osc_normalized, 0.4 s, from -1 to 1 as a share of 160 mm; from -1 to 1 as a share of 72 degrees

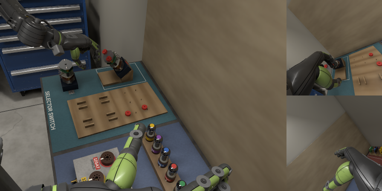R 448 -292 436, 82 55 -14, 56 -82 6, 96, tips 15 -12 123, 21 106 124, 4 106 125, -13 107 122, -28 104 102. L 442 278 182, 32 5 -95, -89 -32 -32, 40, tips 15 -19 125, 24 -73 126, 6 -75 125, -10 -40 66, -22 -39 60. Base. Camera 328 -418 684, 32 65 -69, 92 -37 9

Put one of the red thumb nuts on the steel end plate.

[0.007, -0.003, -0.003, 0.000, 0.000, 0.000, -1.00, 0.000, 0.000, 0.000, 0.000, 0.000, 0.000, 0.000, 0.000, 0.000, 0.000, 0.000, 0.000, 0.000, 0.000, 0.000, 0.352, -0.466, -0.201, -0.085, 0.060, 0.157, 0.39, 0.000, -0.028, -0.009, 0.000, 0.029, -0.006, 0.000, 0.020, -0.003, 0.000, 0.000, 0.000, 0.002, 0.000, -0.006, 0.000, 0.000, 0.000]
